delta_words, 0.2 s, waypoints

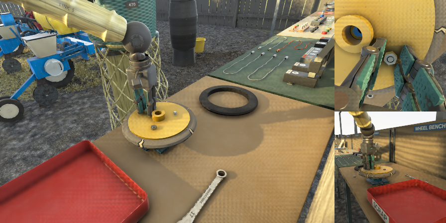R -96 354 567, 0 100 0, -93 0 36, 24. Base. Camera 462, -4 55 83, 100 7 0

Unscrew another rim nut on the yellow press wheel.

R away 1 cw 25 B500500500
